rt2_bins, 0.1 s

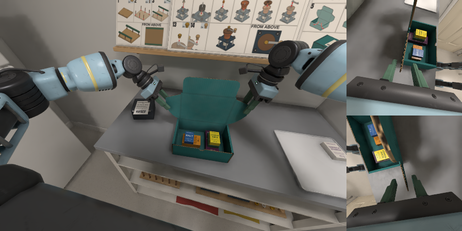R 617 -174 194, 2 17 -99, 100 4 3, 40. L 591 148 171, 6 -66 -75, -100 -7 -2, 39. Base. Head 14 44. Camera 170 20 515, 70 17 -69, 24 -97 0

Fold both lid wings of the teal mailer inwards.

0 128 128 128 128 128 128 252 128 128 128 128 128 128 248 128 128 128 128 128
